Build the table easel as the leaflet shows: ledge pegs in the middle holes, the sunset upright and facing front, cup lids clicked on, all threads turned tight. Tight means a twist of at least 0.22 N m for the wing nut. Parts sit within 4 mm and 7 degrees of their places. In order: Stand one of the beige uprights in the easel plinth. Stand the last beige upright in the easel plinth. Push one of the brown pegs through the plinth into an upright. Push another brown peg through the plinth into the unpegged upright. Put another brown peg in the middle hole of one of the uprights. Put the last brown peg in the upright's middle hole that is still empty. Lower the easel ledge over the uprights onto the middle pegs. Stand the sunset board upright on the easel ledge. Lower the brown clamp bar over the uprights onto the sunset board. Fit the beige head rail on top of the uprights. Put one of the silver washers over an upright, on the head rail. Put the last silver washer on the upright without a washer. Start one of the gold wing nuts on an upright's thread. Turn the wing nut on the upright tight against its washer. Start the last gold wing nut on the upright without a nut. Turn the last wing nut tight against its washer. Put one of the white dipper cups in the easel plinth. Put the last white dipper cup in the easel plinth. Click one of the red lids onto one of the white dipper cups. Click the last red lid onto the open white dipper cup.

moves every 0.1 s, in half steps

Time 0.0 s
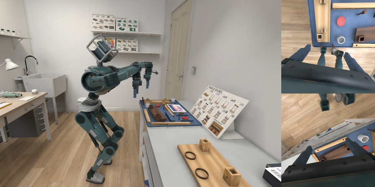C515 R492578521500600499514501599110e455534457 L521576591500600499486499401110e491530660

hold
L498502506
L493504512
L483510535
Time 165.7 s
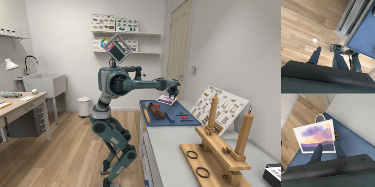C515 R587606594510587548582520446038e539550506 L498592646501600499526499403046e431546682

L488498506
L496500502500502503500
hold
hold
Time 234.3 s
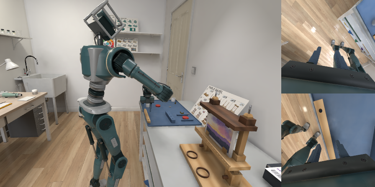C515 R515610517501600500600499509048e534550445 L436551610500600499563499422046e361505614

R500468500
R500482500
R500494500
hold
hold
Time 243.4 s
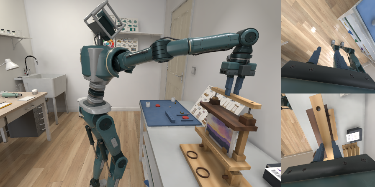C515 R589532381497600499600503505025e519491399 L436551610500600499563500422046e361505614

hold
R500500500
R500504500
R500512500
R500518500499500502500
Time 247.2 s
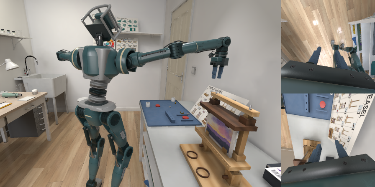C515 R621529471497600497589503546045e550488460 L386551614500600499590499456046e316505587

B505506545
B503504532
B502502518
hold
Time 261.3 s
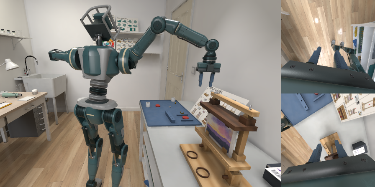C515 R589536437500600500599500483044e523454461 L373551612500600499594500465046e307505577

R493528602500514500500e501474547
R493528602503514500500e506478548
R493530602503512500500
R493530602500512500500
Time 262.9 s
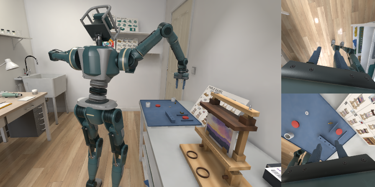C515 R583563529500600499585499447044e537455497 L373551612500600499594500465046e307505577

R491530602500510500500e533540529
R491528602500510500500e531540542
R491528602501510498500e523536559
R491530602503510500500e517540562
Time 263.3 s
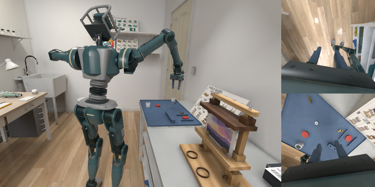C515 R581569551501600499581499441044e544463507 L373551612500600499594500465046e307505577

R492528601502508501500e517546559
R492526591500508500500e513546554
R494522579501508498500e508540547
R495516555e506530531
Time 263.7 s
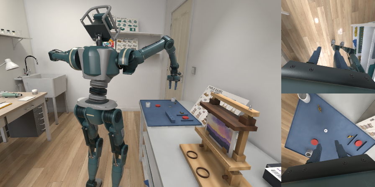C515 R579575570501600499577499436044e547473519 L373551612500600499594500465046e307505577

R496508530502502501500e504518514
R499504512e503508502
hold
hold
hold
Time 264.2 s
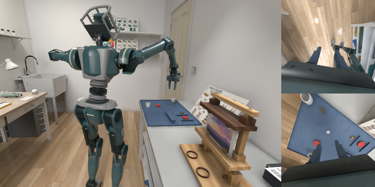C515 R579576572500600499577499436044e547476521 L373551612500600499594500465046e307505577

hold
R500506500e498506499 L500508500e500508500
R500520500e500518500 L500520500e500520500
R500534500e500532500 L500532500e500532500
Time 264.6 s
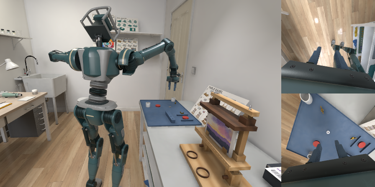C515 R579579572500600499577499436044e547478521 L373554612500600499594499465046e307507577

R500546500e502542501 L500544500e500540500
R500550500e500544503 L500548500e498542499
R500544500e499540502 L500544500e498538499
R500538500e498538499 L500540500e500540500
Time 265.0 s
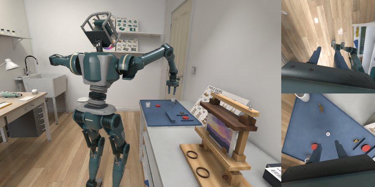C515 R579588572500600499577499436044e548487522 L373563612500600499594500465046e307515577

R500538500e500538497 L500538500e500542500
R500540500e501538498 L500540500e500540500
R500538500e500536500 L500536500e500534500
R500536500e498536499 L500536500e500534500
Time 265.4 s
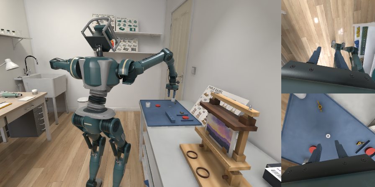C515 R579597572500600499577499436044e548495522 L373573612500600499594500465046e307524577

R500538500e498538499 L500538500e500540500
R500538500e498538499 L500538500e502542501
R500538500e498538499 L500540500e500540500
R500536500e500538497 L502536501e502540501
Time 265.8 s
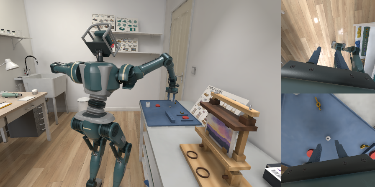C515 R579606572500600499577499436044e547504522 L373581612500600499594500465046e307533577

R500528500e498534496 L502528501e502538501
R500514500e498518496 L500514500e500522500
hold
hold
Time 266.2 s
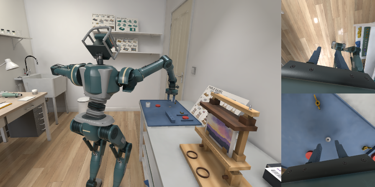C515 R579608572500600499577499436044e547508521 L373584612500600499594499465046e307538577

hold
hold
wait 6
R500506500
R500512500
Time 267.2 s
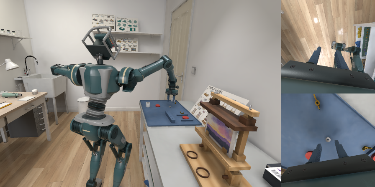C515 R579609572500600499577499436044e547508522 L373584612500600499594499465046e307537577

R497526500
R496538499
R497542498
R498540499
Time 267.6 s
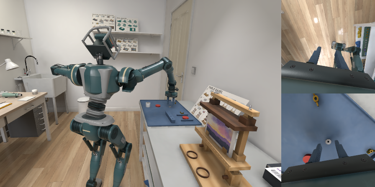C515 R578616572500600499577499436044e548512524 L373584612500600499594500465046e307537577

R500532500
R500524500
R500514500
R500506500
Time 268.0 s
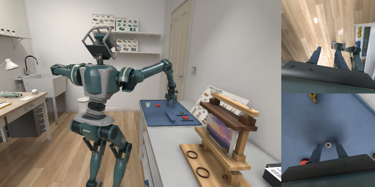C515 R578621572500600499577499436044e549515525 L373584612500600499594500465046e307537577

hold
R500500500500500500460
R500500500500500500460
R500500500500500500462
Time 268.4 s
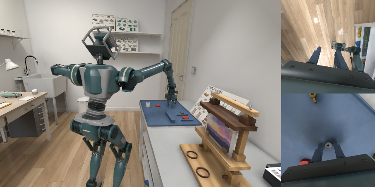C515 R578621572500600499577499436029e549516525 L373584612500600499594499465046e307537577

hold
hold
hold
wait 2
R500496500
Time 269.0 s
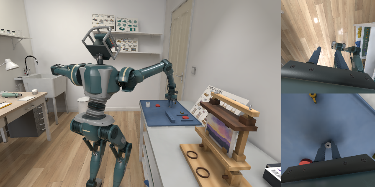C515 R578621572500600499577499436019e549516525 L373584612500600499594500465046e307537577

R500490500
R500476500
R500464497
R503450490498498499500
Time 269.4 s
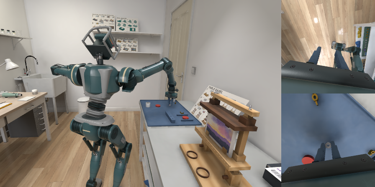C515 R578615572500600499577499436019e548512524 L373584612500600499594499465046e307537577

R509440479498498499500
R517428465500496500500
R523422452500494500500
R525418443500494500500
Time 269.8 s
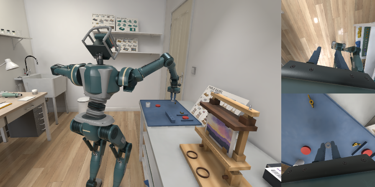C515 R582599563501600500579499439019e547504513 L373584612500600499594499465046e307537577

R527416440499494502500
R528416438497494500500
R528416438497494500500
R528414438498492499500
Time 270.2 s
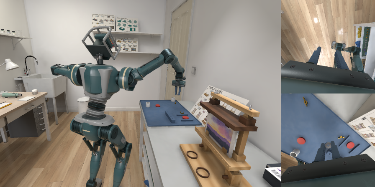C515 R588581550500600499582499442019e545497498 L373584612500600499594499465046e307537577

R530414440500492500500
R530414440499494502500
R528416438497494500500
R528414438498494499500
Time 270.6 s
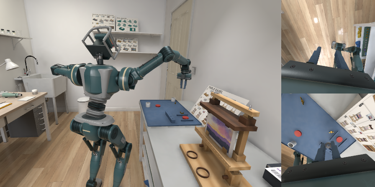C515 R594562537500600499585499447019e542494487 L373584612500600499594499465046e307537577

R530414440498494499500
R530414440499494502500
R530414440499494502500e486488492
R528414438498492499500
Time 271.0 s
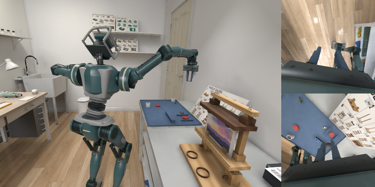C515 R600546525500600499586500450019e539491482 L374584612500600499594499465046e307537577

R527416440498492499500
R525424446500494500500
R523436455500496500500
R515456468
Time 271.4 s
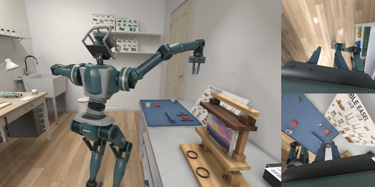C515 R606528512500600500589500454019e538491483 L373584612500600499594499465046e307537577

R508476483497498500500
R505492494
R501498498
hold
R500500500
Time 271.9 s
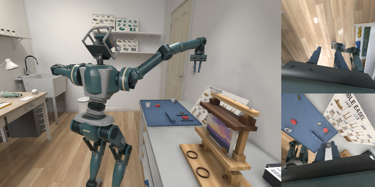C515 R606526511500600498589499455019e539491485 L373584612500600499594500465046e307537577

B499499499
B493496490
B482489473
B469482455
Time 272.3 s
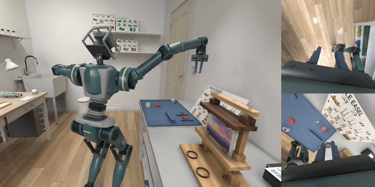C515 R607525502500600498587499452019e539491477 L378584610500600499592499462046e310537578

R502502491503500500500 B460477444
B457475439
B460477442
L499502502 B466481451
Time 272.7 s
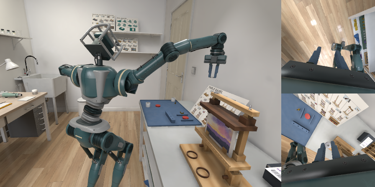C515 R606526448500600499578500437019e535491436 L400584595500600499584500446046e327537576

B477487466
R499498504 B490494484
B496496491
B492490484
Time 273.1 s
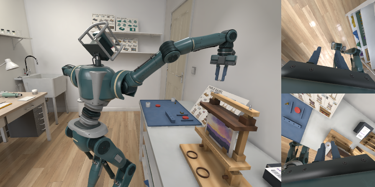C515 R603526428500600499573499432019e531491421 L407584590500600499580500441046e334537575

B483482469
B475475457
B470471450
B469470449
